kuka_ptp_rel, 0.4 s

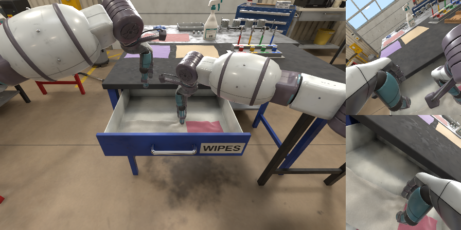R joints 117 30 -86 90 67 -81 61, 814 -39 763, -34 1 -94, 94 -1 -34, 51, tips 21 23 153, 30 94 154, 6 94 155. L joints 121 39 -74 102 57 -84 59, 841 102 940, 0 -1 -100, -100 1 0, 52, tips 21 -22 153, 30 -94 155, 6 -94 154. Torso joints 278. Base. Head 0 40. Camera 264 0 1236, 77 0 -64, 0 -100 0

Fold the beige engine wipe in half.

R: PTP_REL {A1 2.02, A2 2.21, A3 1.22, A4 2.93, A5 -0.95, A6 -0.26, A7 0.55}
R: GRIP(55.7)
R: SET_thumb({thumb_x 0.0, thumb_y -1.0, thumb_z 0.0})
R: SET_index({index_x 0.0, index_y 1.0, index_z 0.0})
R: SET_middle({middle_x 0.0, middle_y 1.0, middle_z 0.0})
L: PTP_REL {A1 0.17, A2 -0.29, A3 -0.05, A4 -0.52, A5 -0.06, A6 -0.08, A7 -0.34}
L: GRIP(55.6)
SET_torso({t1 -0.9})
